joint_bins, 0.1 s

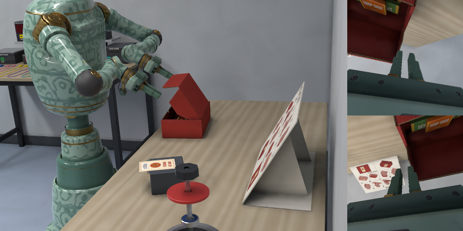R joints 58 38 -94 135 35 -122 137, 419 -127 189, 83 -2 -55, 4 100 3, 14. L joints 61 39 -97 137 39 -125 142, 417 137 196, 84 4 -54, -6 100 -3, 14. Torso joints 374. Base. Camera 906 -1857 686, -23 92 -31, 97 22 -7

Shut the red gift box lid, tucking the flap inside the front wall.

140 135 121 131 134 142 103 32 136 125 137 131 156 119 119 32 128 128 128 128
